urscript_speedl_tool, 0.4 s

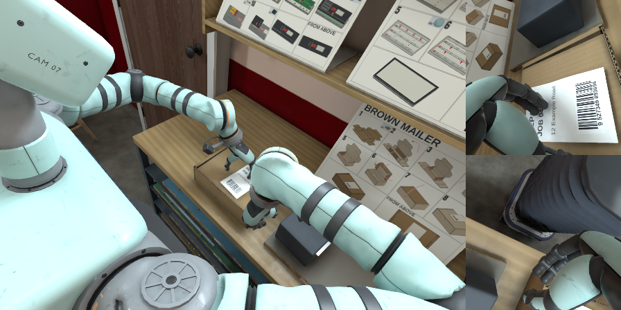R 119 532 306, 51 79 34, -76 60 -25, 18, tips 13 24 104, 17 55 105, 3 55 105. L 61 593 497, -14 99 4, -96 -14 22, 58, tips 13 -5 105, 17 -74 106, 2 -78 105. Base. Camera 1536, 5 72 69, 100 -7 0

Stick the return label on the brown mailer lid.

speedl(in_tool([0.001, 0.000, -0.001, 0.00, 0.00, 0.00]), a=5) # right
rq_move(197) # right
set_thumb([0.000, 0.000, 0.000]) # right
set_index([0.000, 0.000, 0.000]) # right
set_middle([0.000, 0.000, 0.000]) # right
speedl(in_tool([0.062, 0.037, 0.002, -0.01, 0.01, -0.01]), a=5) # left
rq_move(67) # left
set_thumb([0.000, 0.000, 0.000]) # left
set_index([0.000, 0.000, 0.000]) # left
set_middle([0.002, 0.007, 0.003]) # left
set_base([0.000, 0.000, 0.000])
